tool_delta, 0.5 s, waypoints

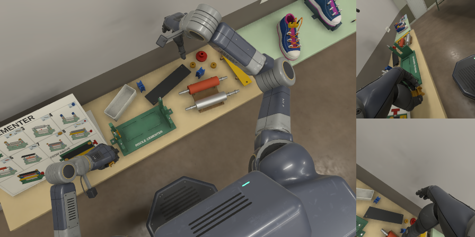R 5 711 500, 0 100 0, -49 0 87, 96, tips 15 -12 123, 21 106 124, 4 106 125, -13 107 122, -28 104 102. L -236 990 150, 0 100 0, -76 0 -66, 17, tips 15 -29 124, 21 -61 126, 4 -62 125, -13 -59 122, -27 -58 109. Base. Camera 1908, 2 95 32, 100 -2 0

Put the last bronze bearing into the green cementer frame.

R500500500500500500500 L539409442499500508485t500483495i500511496m500502499r500503499l500500500
